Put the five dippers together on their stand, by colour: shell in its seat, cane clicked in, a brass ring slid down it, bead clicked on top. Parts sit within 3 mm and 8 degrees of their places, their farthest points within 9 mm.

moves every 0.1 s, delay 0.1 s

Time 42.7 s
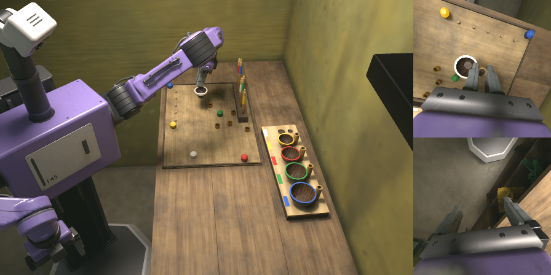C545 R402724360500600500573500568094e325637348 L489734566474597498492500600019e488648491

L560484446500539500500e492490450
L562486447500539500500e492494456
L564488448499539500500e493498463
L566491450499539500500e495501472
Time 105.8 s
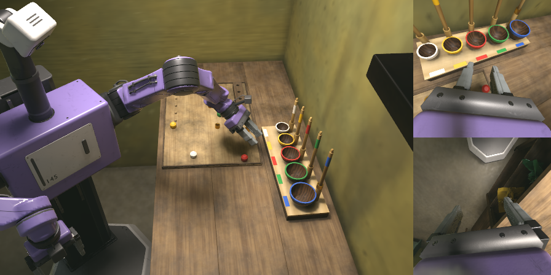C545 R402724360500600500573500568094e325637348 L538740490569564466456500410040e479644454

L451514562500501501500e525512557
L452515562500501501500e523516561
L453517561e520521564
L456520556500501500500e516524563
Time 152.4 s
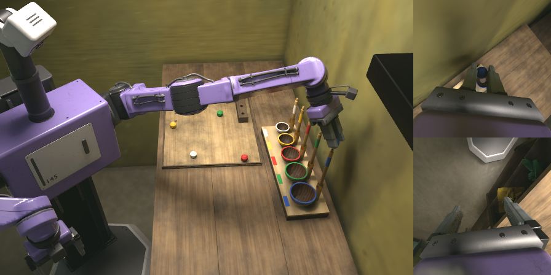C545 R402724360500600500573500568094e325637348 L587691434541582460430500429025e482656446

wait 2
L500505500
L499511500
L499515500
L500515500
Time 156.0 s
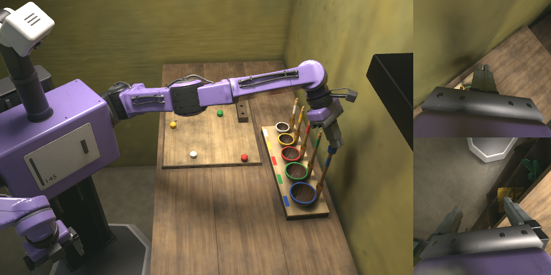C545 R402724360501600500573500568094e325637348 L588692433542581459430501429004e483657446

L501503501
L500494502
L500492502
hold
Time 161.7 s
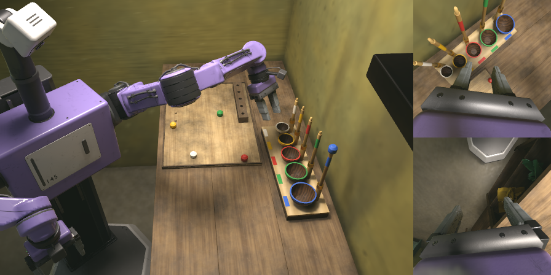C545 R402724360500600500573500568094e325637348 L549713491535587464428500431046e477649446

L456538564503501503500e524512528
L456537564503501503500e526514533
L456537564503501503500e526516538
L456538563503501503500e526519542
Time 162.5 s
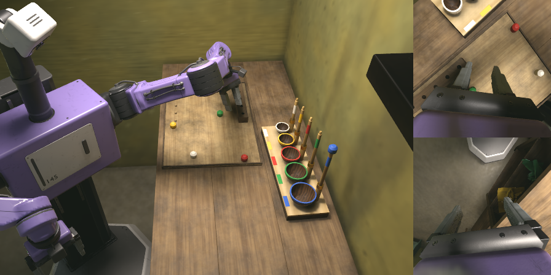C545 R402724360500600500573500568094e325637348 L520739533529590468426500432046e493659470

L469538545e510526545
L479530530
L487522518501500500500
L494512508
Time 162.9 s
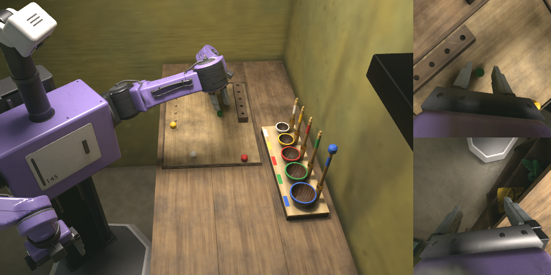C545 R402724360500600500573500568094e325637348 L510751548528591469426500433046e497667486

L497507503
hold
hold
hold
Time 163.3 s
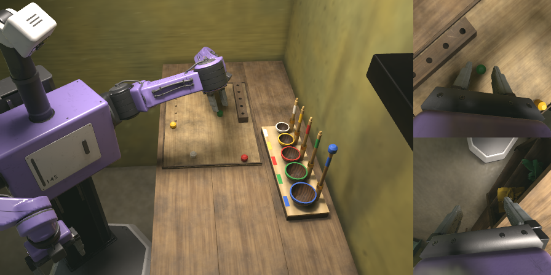C545 R402724360500600500573500568094e325637348 L509753549528591470426500433046e498669489

hold
L500504500
L500509500
L500517500
L500522500
L501521499
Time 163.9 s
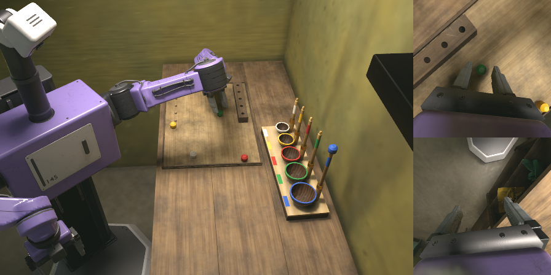C545 R402724360500600500573500568094e325637348 L509756549528591470426500432046e498670490

L500517500e502509503
L500510500e502508500
L500504500500500500460e501504500
L500501500500500500460
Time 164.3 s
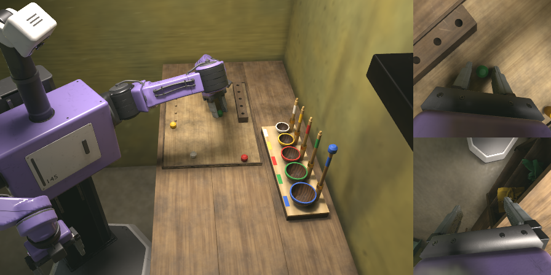C545 R402724360500600500573500568094e325637348 L509762549528591470426500433046e498673491

L500500500500500500460
hold
L500498500
L500491499
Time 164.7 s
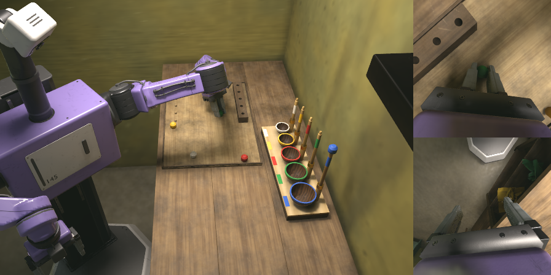C545 R402724360500600500573500568094e325637348 L509762549528591470426500433025e498673491

L502481497
L510467487
L519455476e496477466
L530449464e493474454
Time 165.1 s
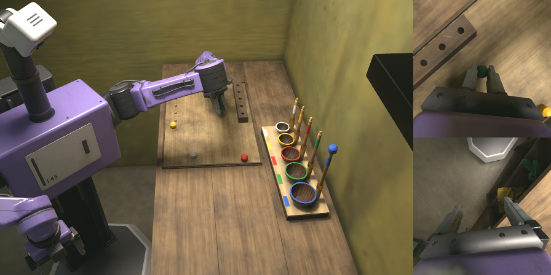C545 R402724360500600500573500568094e325637348 L511755547528591470426500432025e498670489

L537450455500499500500e489473449
L543454449e485474448
L546458445e482476450
L547460444e480480454
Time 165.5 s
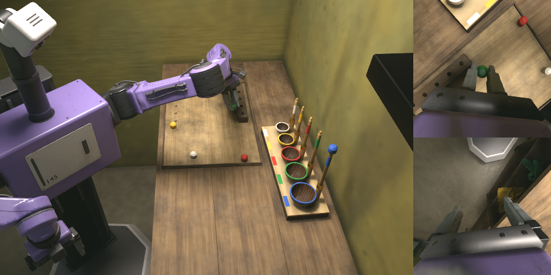C545 R402724360500600500573500568094e326637348 L523739532528591471427501432025e495662472

L548462443499499500500e479482459
L548463443e479485464
L547463443500499500500e480487469
L548463443500499500500e482490474
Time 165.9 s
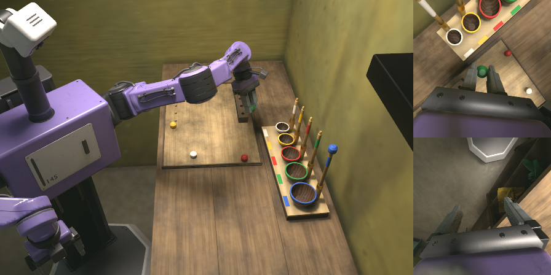C545 R402724360500600500573500568094e325637348 L539726513528591471428500431025e488656458

L548463442e484491479
L548463442499499499500e488494484
L548463442499499499500e491495489
L548463443e495497495
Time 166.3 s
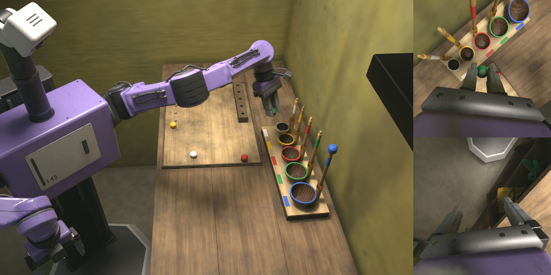C545 R402724360500600500573500568094e325637348 L555714494528592471428500430025e483653450

L548463443500499499500e499499500
L548464443500499499500e503501505
L548466443e508504510
L544473447e513508514
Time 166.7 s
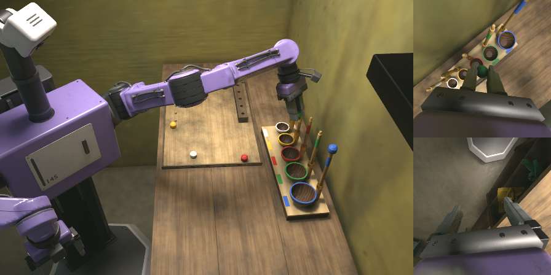C545 R402724360500600500573500568094e325637348 L571702475528592472429500430025e482652449

L539482454499499499500e515511516
L528492467e513512512
L518500480
L509504491
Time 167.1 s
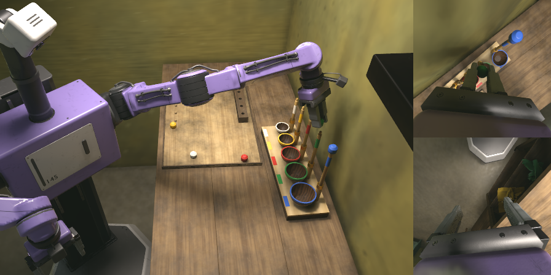C545 R402724360500600500573500568094e325637348 L583696460529591472430500429025e486655454

L503504497
L501503500
hold
hold
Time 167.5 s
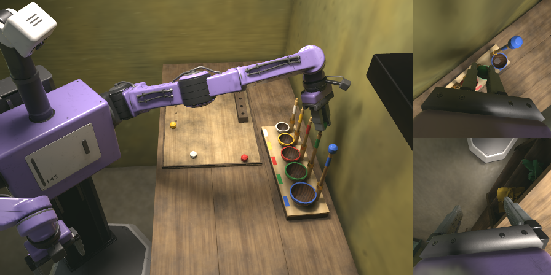C545 R402724360500600500573500568094e325637348 L585697458529591471430500429025e487657455

L500500500
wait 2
L500505500
L500510500
L500515500
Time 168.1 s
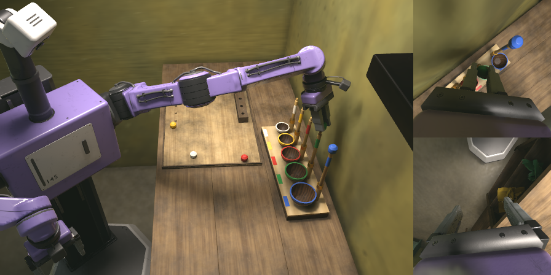C545 R402724360500600500573500568094e325637348 L585698458529591471430500429025e488657455

L500515500
hold
L500505500
hold
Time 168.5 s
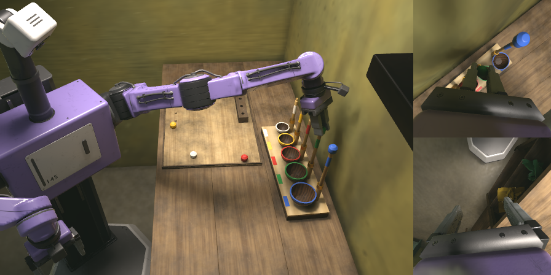C545 R402724360500600500573500568094e325637348 L585703458529591471430500429025e488658453

hold
hold
L499500501500500500511
hold
hold
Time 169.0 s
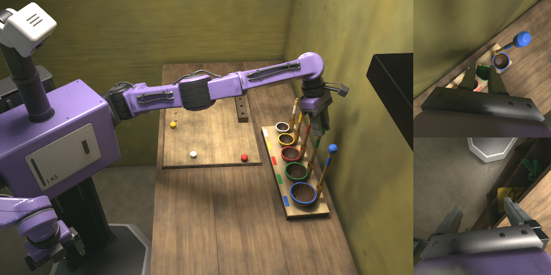C545 R402724360500600500573500568094e325637348 L585703458529591471430500429036e488658453

hold
L501496499
L502488497
L504481496
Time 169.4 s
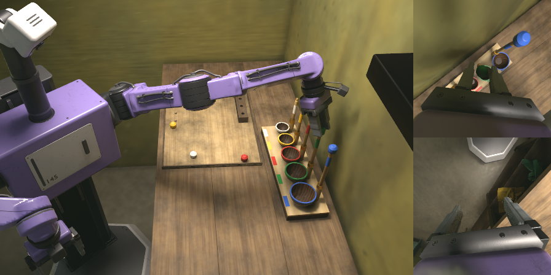C545 R402724360500600500573500568094e325637348 L585702458529591471430500429036e488658453

L504477496
L503480497
hold
L501494499
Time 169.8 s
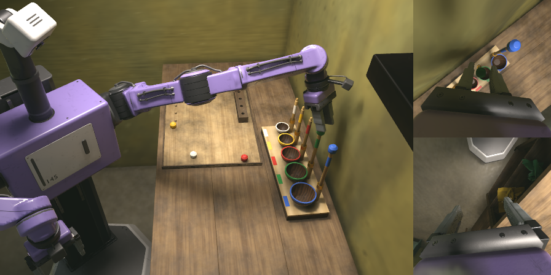C545 R402724360500600500573500568094e325637348 L586696457529591471430500429036e488657457

hold
hold
hold
L500500500500500500471
hold
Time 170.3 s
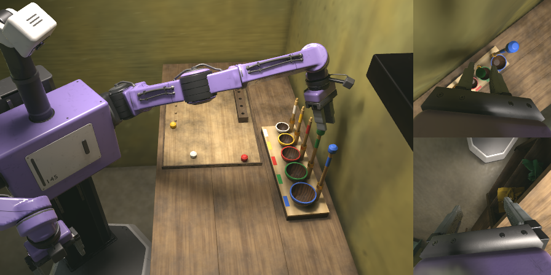C545 R402724360500600500573500568094e325637348 L586695457529591471430500429036e488656457

hold
hold
L500501500
L500504500
L500508499
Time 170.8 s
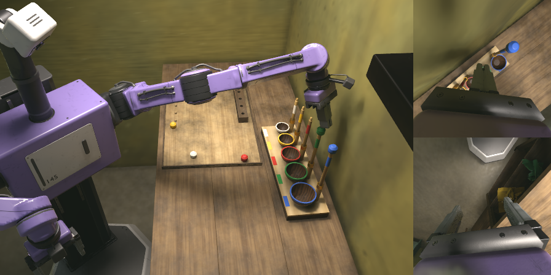C545 R402724360500600500573500568094e325637348 L586695457529591471430500429004e488656457

L501512499e501507494
L501514498
L501513499
L502515499
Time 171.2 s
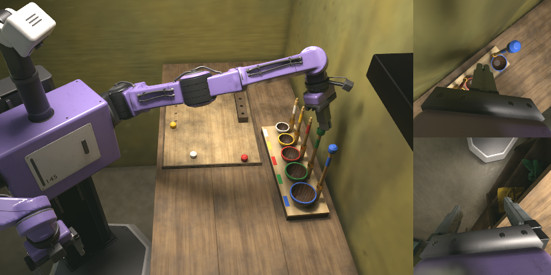C545 R402724360500600500573500568094e325637348 L586697457530591471430501429004e489658456

hold
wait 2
L502503502
L501493503
L501491502
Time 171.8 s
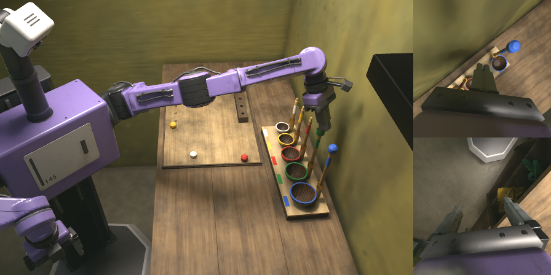C545 R401724360500600500573500568094e325637348 L586697456531591471430501429004e489658456

hold
hold
L497497500500500500532
hold
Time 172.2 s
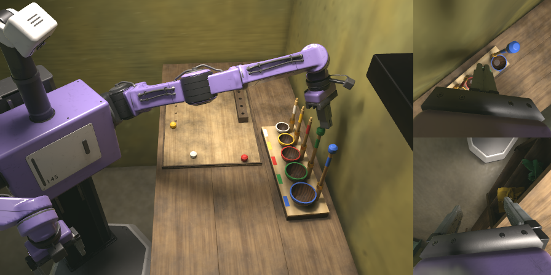C545 R402724360500600500573500568094e325637348 L586695457529591471430500429004e489657457

hold
L501500500
L500500500
L498507501
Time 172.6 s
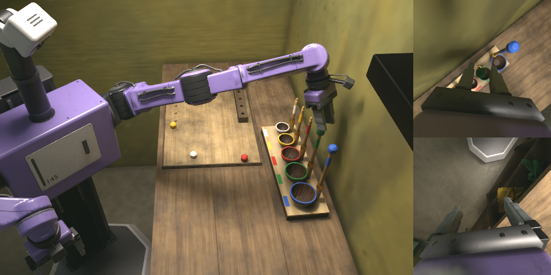C545 R402724360500600500573500568094e325637348 L586695457529591471430500429036e488657457

L497515503
L496522504e498506487
L497522504
L497516503
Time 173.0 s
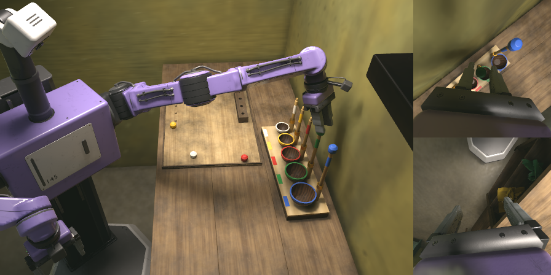C545 R402724360500600500573500568094e325637348 L585699458529591471430500429036e488657455

L498508501
hold
hold
hold
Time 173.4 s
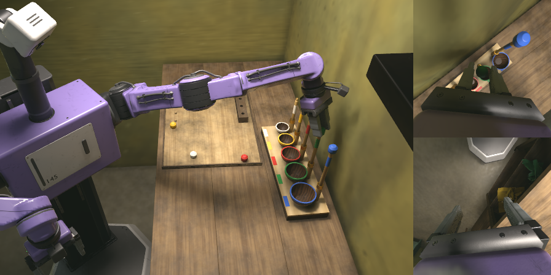C545 R402724360500600500573500568094e325637348 L585703458529591471430500429036e488658453

L500500500500500500464
hold
hold
hold
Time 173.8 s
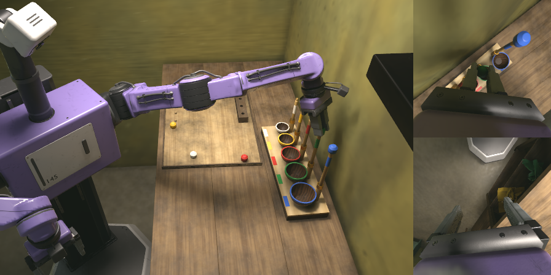C545 R402724360500600500573500568094e325637348 L585703458529591471430500429025e488659453

L500499500
L500497500
L500496501
hold
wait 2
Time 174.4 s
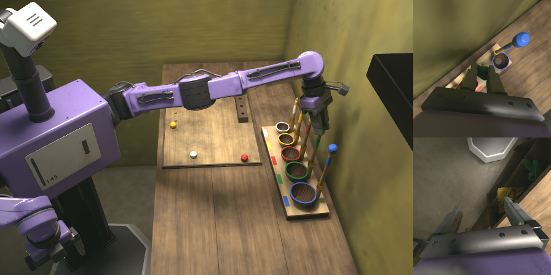C545 R402724360500600500573500568094e325637348 L585702459529591471430500429025e488658453

hold
L500501500
L500503500
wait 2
L499501500
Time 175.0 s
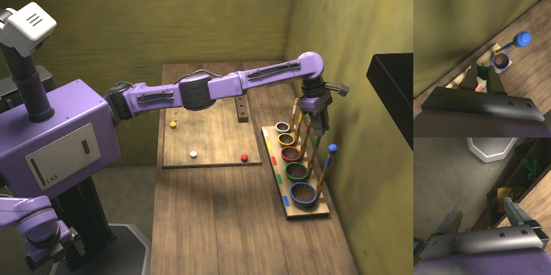C545 R402724360500600500573500568094e325637348 L585703459529591471430500429025e488658453

L499500500500500500521
hold
L500500500
hold
hold
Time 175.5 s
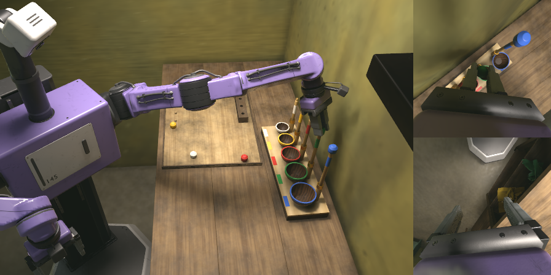C545 R402724360500600500573500568094e325637348 L585703458529591471430500429025e488658453

hold
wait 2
L500499500
L500492500
L499484500
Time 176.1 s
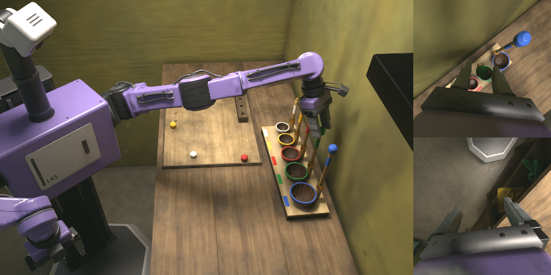C545 R402724360500600500573500568094e325637348 L585703458529591471430500429046e488658453

L497475501
L492472503500501500500
L483482508500504499500e490487494
L474498512499506499500e485489484
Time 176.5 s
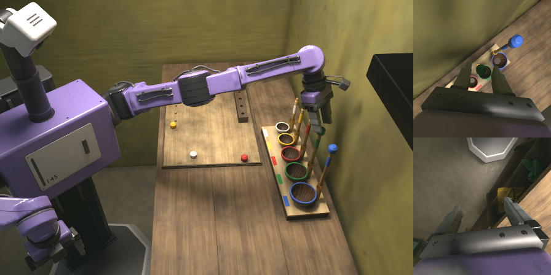C545 R402724360500600500573500568094e325637348 L584696459529591471429500429046e487655455

L464520517498512498500e483491478
L456537520497516498500e484494479
L450549522496520497500e487497482
L447555523495522498500e493501488
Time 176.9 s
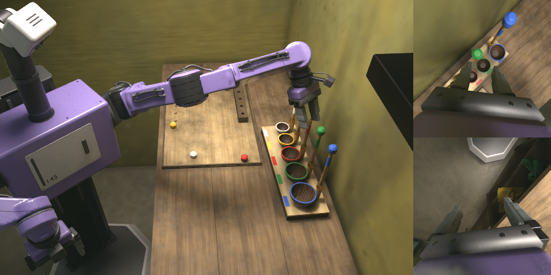C545 R402724360500600500573500568094e325637348 L574700464528590466422500438046e482652449

L447557523495523498500e499504495
L446558523495523498500e505507501
L446558523495523498500e510510505
L446557523495523499500e514513508
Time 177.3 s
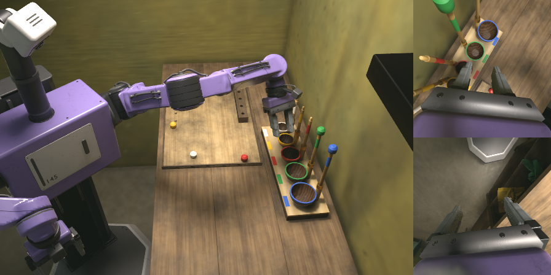C545 R402724360500600500573500568094e325637348 L556718471521587455409500459046e480653446

L447558523495523499500e518518512
L450558522495522500500e521523514
L458554519496518500500e520525513
L468547515497513500500e517525510
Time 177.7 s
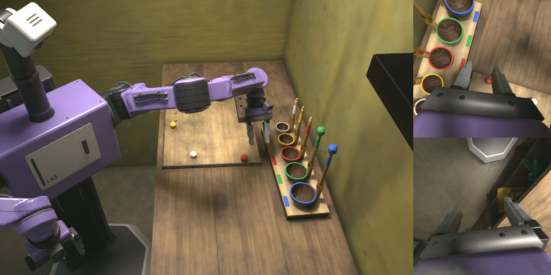C545 R402724360500600500573500568094e325637348 L539737479509584446401500484046e485658449

L479535510
L488523505499504500500
L495513502
hold
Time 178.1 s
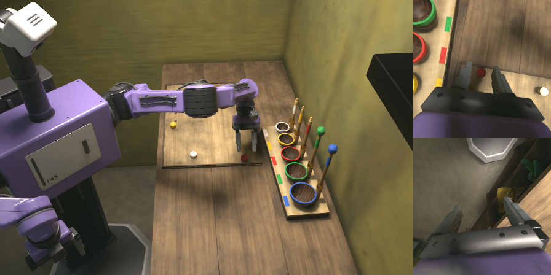C545 R402724360500600500573500568094e325637348 L530751483503582443400500495046e490665452

L499503500
hold
hold
L500500500
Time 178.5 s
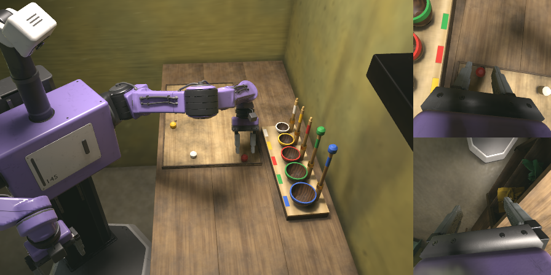C545 R402724360500600500573500568094e325637348 L530752483502582443400500496046e491666452

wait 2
L500504500
L500508500
L500516500
L500522500e505515500
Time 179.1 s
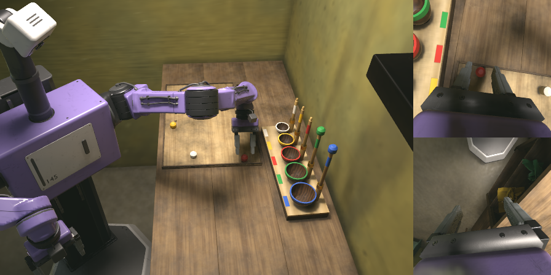C545 R402724360500600500573500568094e325637348 L530754483502582443400500496046e491666453

L501521500
L500517500
L500510500
L500505501500500500460
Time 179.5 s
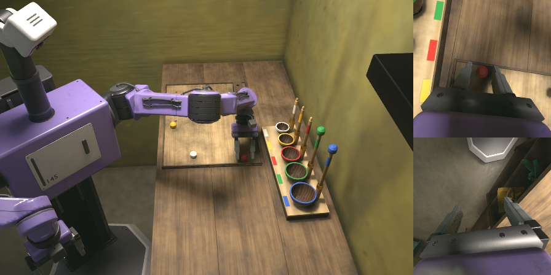C545 R402724360500600500573500568094e325637348 L530761483502582443400500496046e493671453

L500501500500500500460
L500500500500500500460
hold
L500498500
L500491500
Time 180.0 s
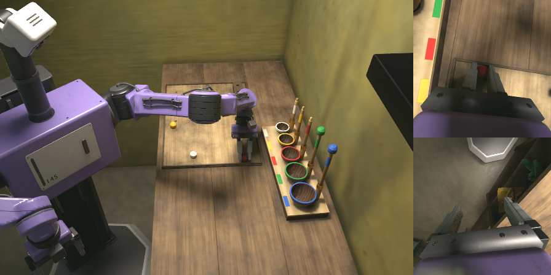C545 R402724360500600500573500568094e325637348 L530761483502582443400500496025e493672453

L502480500500499500500
L510462499500497500500e492478498
L520446499500494500500e488470498
L533437498500491500500e488468502
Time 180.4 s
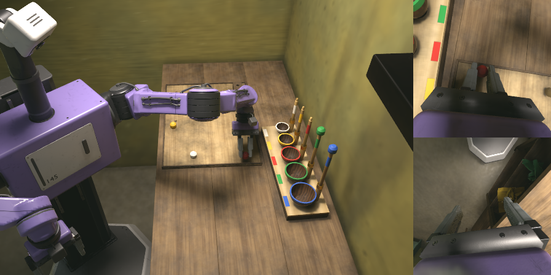C545 R402724360500600500573500568094e325637348 L531756483503582443400500495025e492668453

L544435497500488500500e489468507
L553436497500487500500e492472512
L558438496500486500500e495477516
L560439496500486500500e498483519
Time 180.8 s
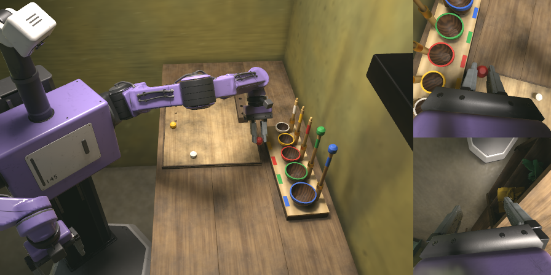C545 R402724360500600500573500568094e325637348 L544735482509582444401500483025e488657455

L560439496500486499500e500487522
L560439496500486499500e503491525
L559441497500486499500e506496529
L554450497499488499500e510503531
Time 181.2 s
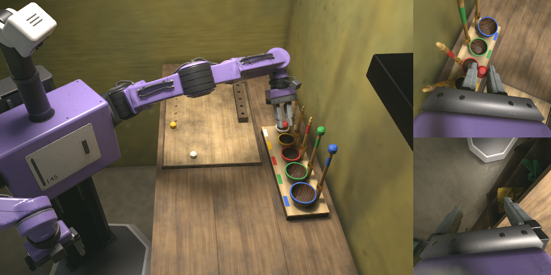C545 R402724360500600500573500568094e325637348 L564714481517582446405499468025e488652462

L546462497499492499500
L533480498499495499500
L521495498
L511503499
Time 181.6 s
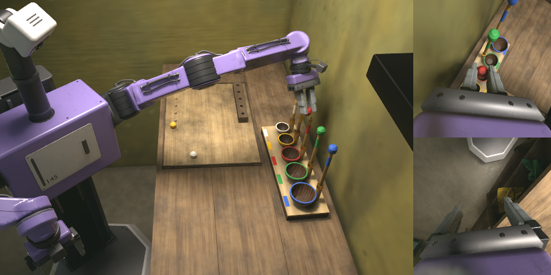C545 R402724360500600500573500568094e325637348 L580700480523582448409499458025e491654472

L505505499
hold
hold
hold
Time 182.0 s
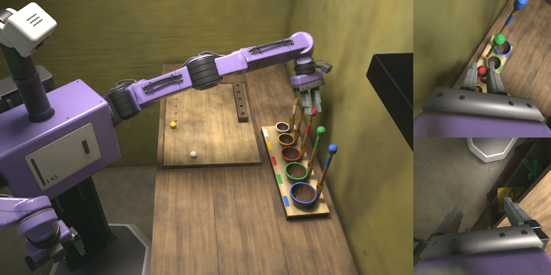C545 R402724360500600500573500568094e325637348 L583701480524582448410500457025e493656474

L500506500
L500511500
L500515500
L500516500
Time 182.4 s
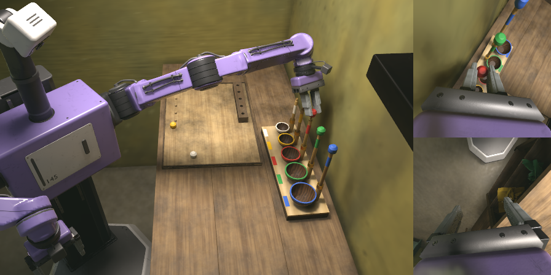C545 R402724360500600500573500568094e325637348 L583703480524582448410500457025e493657474

L499513501
hold
hold
hold
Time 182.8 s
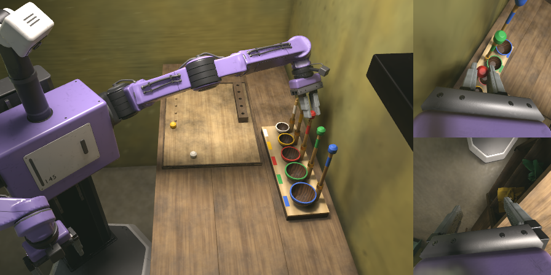C545 R401724360501600500573500568094e325637348 L582704480526581447410501457026e493657473

hold
L499501500501500500500
L500501500501500500511
hold
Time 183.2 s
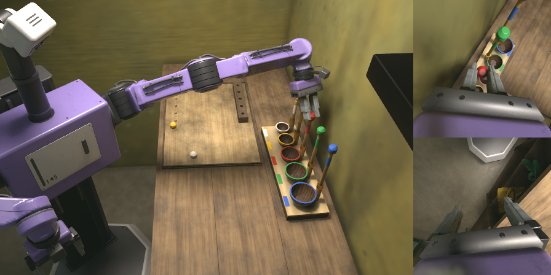C545 R402724360500600500573500568094e325637348 L582707480524582448410500457025e493658473

hold
hold
L499495499
L500488498
